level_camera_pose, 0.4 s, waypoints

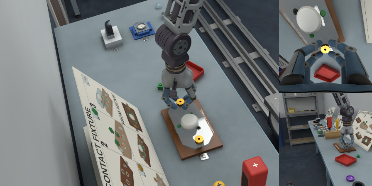R -7 874 765, 0 100 0, -98 0 18, 14, tips 18 -15 146, 18 15 146, -18 15 147, -18 -15 147. Base. Camera 924, -12 72 68, 99 16 0
R498718441500600500402500518014t500500500i500500500m500500500r500500500 B500500500

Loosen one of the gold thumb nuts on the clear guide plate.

R498718441500600500460500592014
